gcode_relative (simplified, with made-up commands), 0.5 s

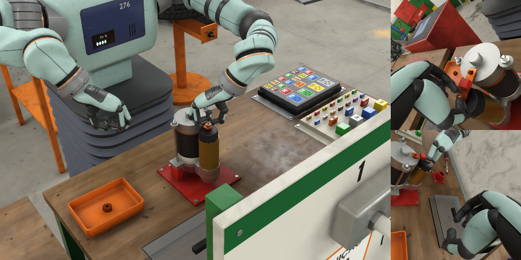R 447 -219 252, 0 0 -100, 76 65 0, 6, tips 14 26 91, 15 52 91, 5 37 62. L 489 -5 187, 0 0 -100, 54 84 0, 5, tips 15 -26 90, 15 -51 92, 5 -36 56. Base. Camera 1133 -520 795, -64 48 -60, 62 79 -3

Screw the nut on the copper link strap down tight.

T1 G91 G1 X0.2 Y0.1 Z0.0 A0.0 B0.0 C0.0 S6.2
T2 G91 G1 X0.1 Y2.7 Z0.1 A0.3 B0.1 C30.4 S5.9
T2 M100 (index) -0.5 -1.1 0.0
T2 M100 (middle) 0.0 0.1 5.4
